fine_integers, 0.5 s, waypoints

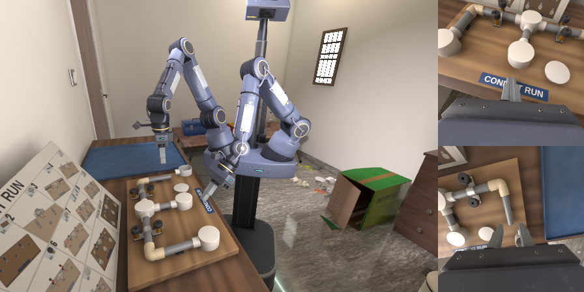R 354 -340 122, 0 1 -100, -87 -50 0, 33. L 447 -130 35, 51 -46 -73, -67 -74 1, 0. Base. Camera 1032 40 478, -91 -19 -36, -22 97 4
35425,-34047,12208,-27163,15719,71,3326,44664,-13042,3548,25163,-9600,9981,0,0,0,0

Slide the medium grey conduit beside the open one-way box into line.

37205,-35493,8953,-28187,13852,29,3326,44038,-12353,1632,25621,-9771,9339,0,3,-10,0
